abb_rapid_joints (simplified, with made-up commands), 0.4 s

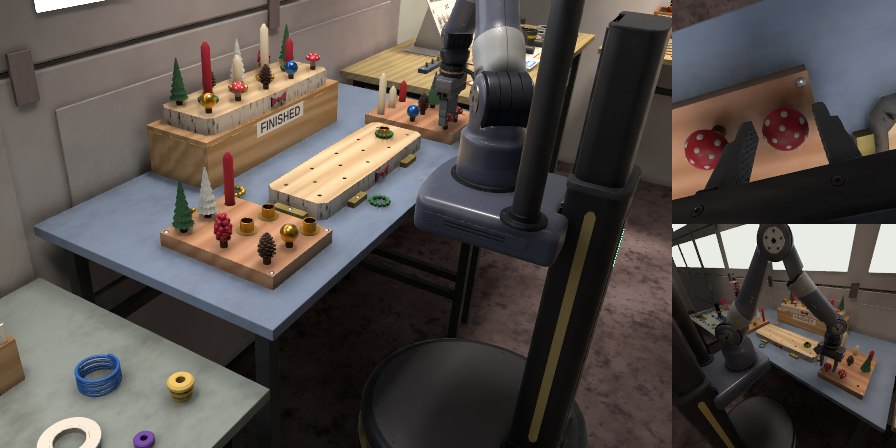R joints 56 41 97 0 43 -55, 294 -347 61, 0 0 -100, 1 100 0, 52. Torso joints 522. Base. Camera -281 1282 680, 42 -76 -49, -86 -50 4
MoveAbsJ [56.0,40.7,96.9,-0.2,42.6,-55.1], v10, fine, tool0;
g_MoveTo 51.8;
Set_torso [521.9];
Set_base [0.0,0.0,0.0];

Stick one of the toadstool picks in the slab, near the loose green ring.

MoveAbsJ [55.9,40.6,96.8,-0.3,42.7,-55.1], v10, fine, tool0;
g_MoveTo 48.5;
Set_base [0.0,-0.1,0.0];
